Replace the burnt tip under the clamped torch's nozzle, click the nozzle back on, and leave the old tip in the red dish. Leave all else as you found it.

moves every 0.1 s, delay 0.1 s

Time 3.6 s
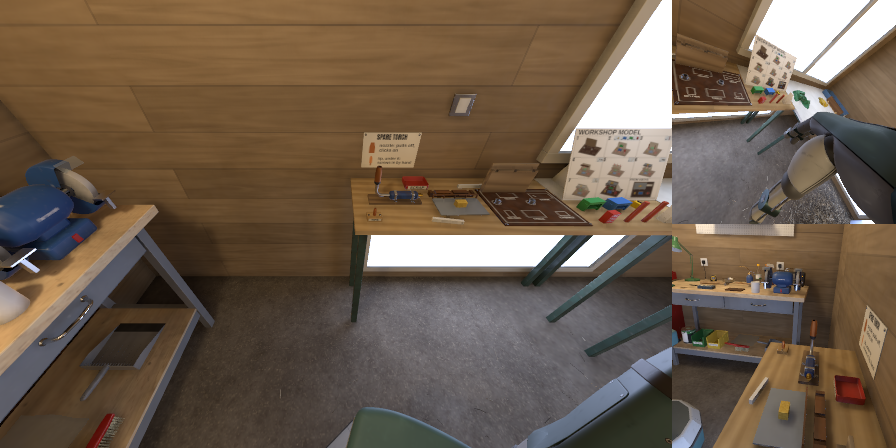C541 R682558328500600499583500555096t515488623i521606624m504606625e596552268

hold
B503500503
B512500512
B524501524
R500501503 B536501537
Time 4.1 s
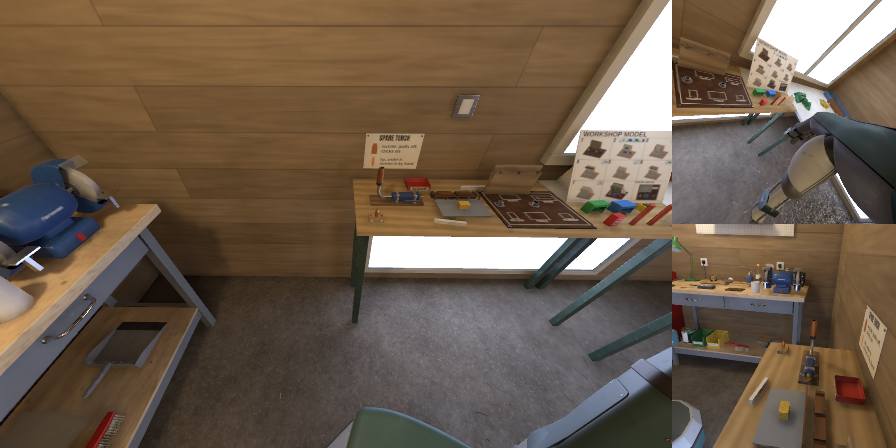C541 R682557328500600500583500555096t515488623i521606624m504606625e596552267

B546502547
R500500501 B555503555
B561503563
B566504566
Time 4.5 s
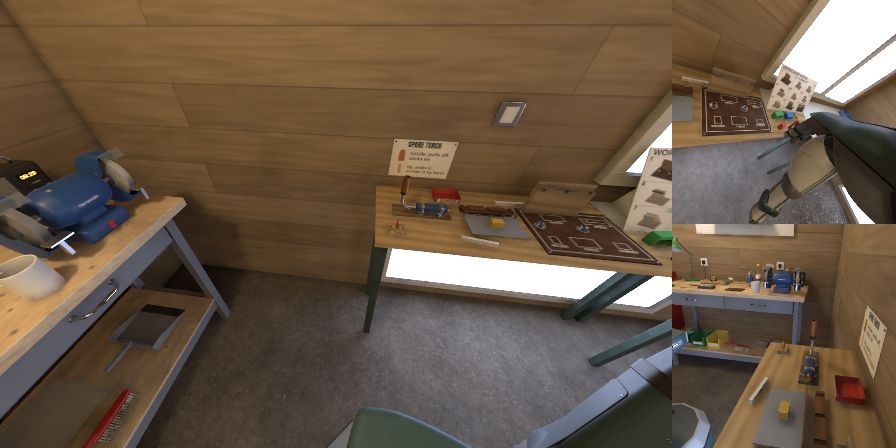C541 R681557329500600500583500555096t515488623i521606624m504606625e595552264

R500500501 B568504569
R499500501 B568504569
B565504566
B560504562
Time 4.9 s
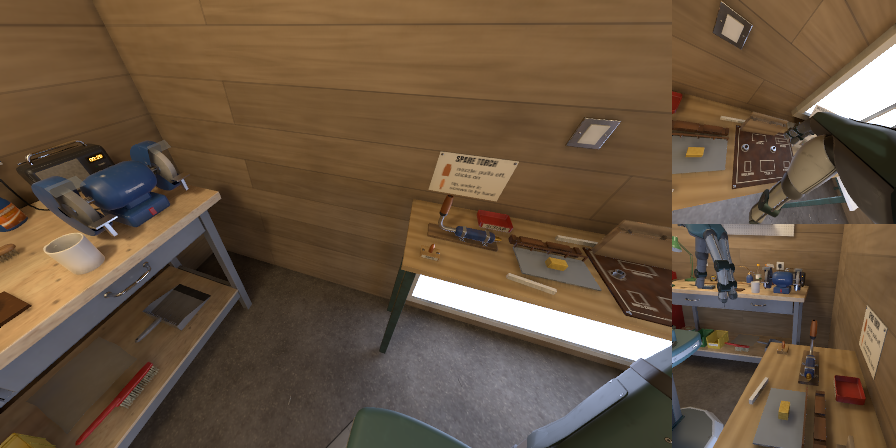C541 R681558329500600499583500555096t515488623i521606624m504606625e595552264

B554503554
B545502544
B535502534
R499499498 B523501524
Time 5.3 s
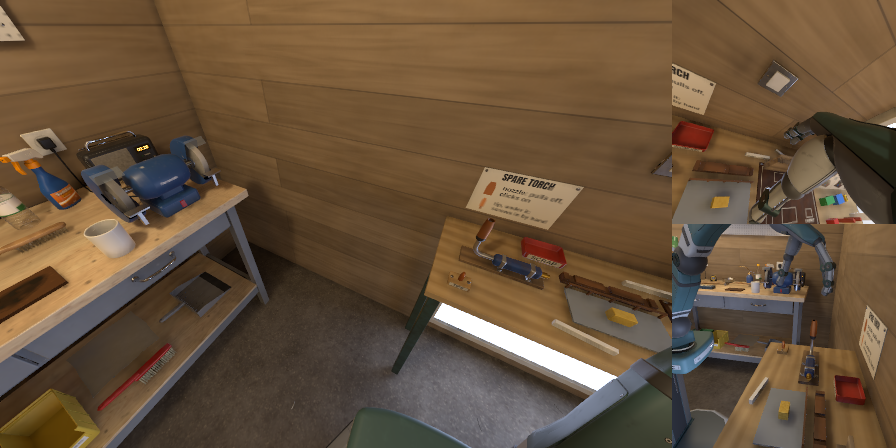C541 R681558328500600499583500555096t515488623i521606624m504606625e595552265

R499499498 B511501510
R501499497
hold
hold
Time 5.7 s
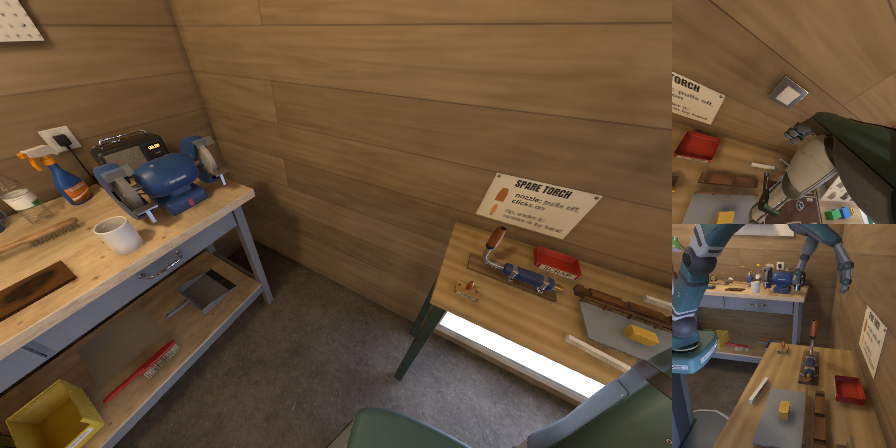C541 R682557328500600499583500555096t515488623i521606624m504606625e596552268

hold
hold
hold
B500500500
Ri501500500
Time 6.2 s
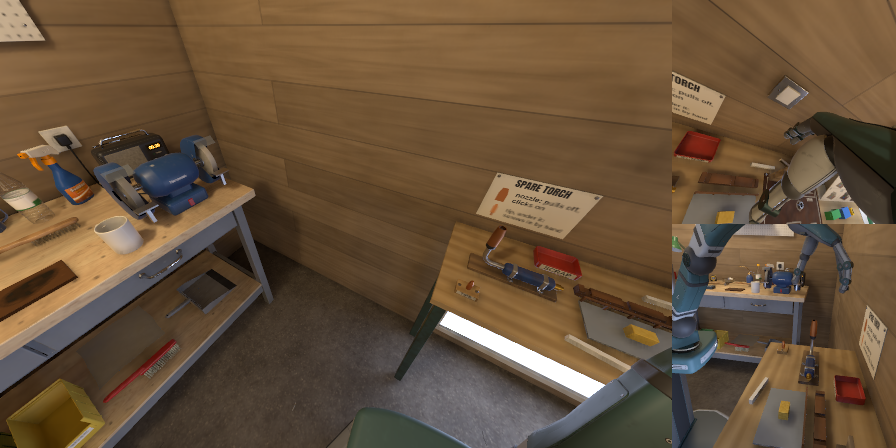C541 R682558328500600499583500555096t515488623i521606624m504606625e596552268

Rm501500500
Ri502500500m502500500
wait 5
R493503504500499500500t500509501i501488501m500491500
R484508509500497500500t500511501i501485501m500488500
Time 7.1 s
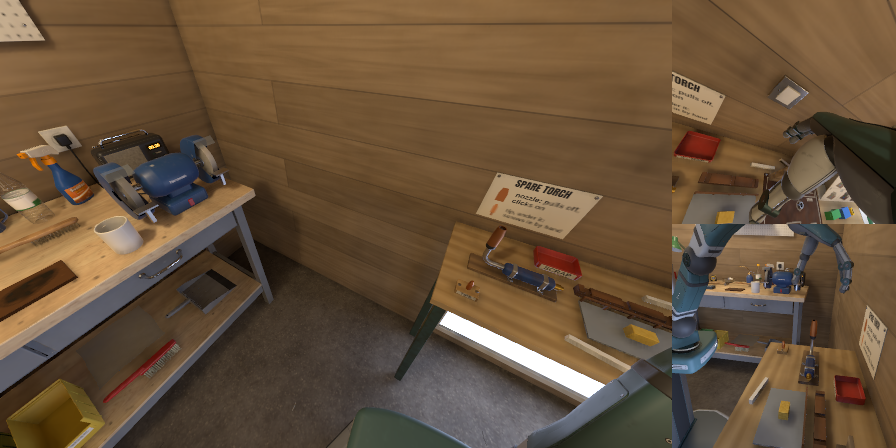C541 R682558328500600499583500555096t515488623i523606624m506606625e596552268

R473512514500495500500t500513501i500486501m500488500
R465516519500494500500t500512500i500489500m500488500
R459519523500492500500t500512500i500489500m500488500
R455520525500491500500t500512500i500490500m501488500
